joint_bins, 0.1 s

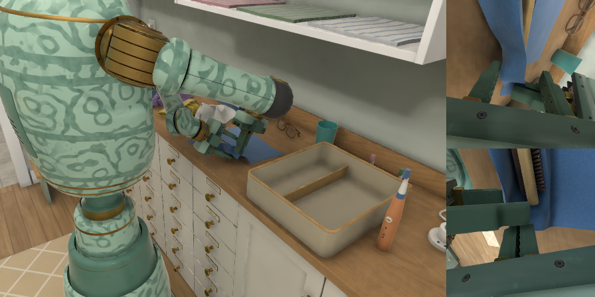R joints 72 20 -91 74 -123 110 -71, 421 -103 48, -42 1 -91, 91 0 -42, 2. L joints 61 5 -110 100 25 -99 51, 416 -75 44, 80 -23 -56, 57 0 82, 54. Torso joints 385. Base. Camera -200 -851 600, 52 70 -49, 81 -58 3

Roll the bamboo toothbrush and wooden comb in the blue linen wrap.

128 128 128 128 128 128 128 3 127 128 129 130 129 125 128 125 128 128 128 128
